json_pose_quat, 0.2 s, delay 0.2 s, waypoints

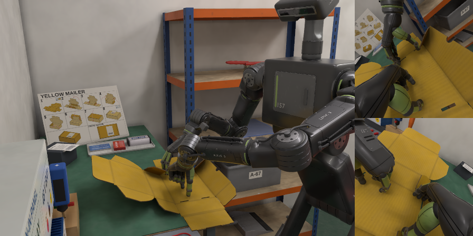R 381 -284 32, 6 20 -98, 96 -28 1, 81, tips 14 -2 123, 21 94 125, 4 94 125, -13 95 122, -28 96 107. L 429 -164 17, 0 1 -100, 21 98 1, 26, tips 15 -18 124, 15 -74 124, 6 -44 73, -10 -41 64, -22 -39 59. Base. Camera 964 691 556, -49 -83 -27, -86 52 -3
{"right": {"position": [0.381, -0.284, 0.032], "rotation": [0.060, -0.796, -0.596, -0.085], "gripper": 0.081, "thumb": [0.014, -0.002, 0.123], "index": [0.021, 0.094, 0.125], "middle": [0.004, 0.094, 0.125], "ring": [-0.013, 0.095, 0.122], "little": [-0.028, 0.096, 0.107]}, "left": {"position": [0.429, -0.164, 0.017], "rotation": [0.000, -0.105, -0.994, -0.003], "gripper": 0.026, "thumb": [0.015, -0.018, 0.124], "index": [0.015, -0.074, 0.124], "middle": [0.006, -0.044, 0.073], "ring": [-0.010, -0.041, 0.064], "little": [-0.022, -0.039, 0.059]}, "base": [0.000, 0.000, 0.000]}

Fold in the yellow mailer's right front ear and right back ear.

{"right": {"position": [0.378, -0.294, 0.032], "rotation": [0.062, -0.796, -0.596, -0.085], "gripper": 0.072, "thumb": [0.016, 0.009, 0.125], "index": [0.021, 0.089, 0.126], "middle": [0.004, 0.091, 0.125], "ring": [-0.013, 0.092, 0.122], "little": [-0.028, 0.094, 0.108]}, "left": {"position": [0.429, -0.159, 0.004], "rotation": [0.002, -0.100, -0.995, -0.017], "index": [0.016, -0.076, 0.125], "little": [-0.021, -0.039, 0.059]}}
